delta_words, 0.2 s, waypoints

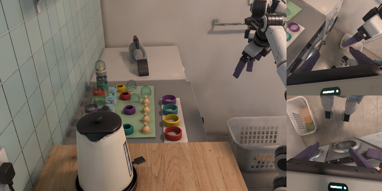R 491 516 1251, 0 100 0, -41 0 -91, 128. L 422 469 1114, -3 83 56, 78 -33 53, 128. Base. Camera 679, -2 47 88, 100 4 0

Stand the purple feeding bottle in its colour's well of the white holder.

R right 0 L left 44 up 12 away 7 tipnear 3 ccw 7 tipleft 13
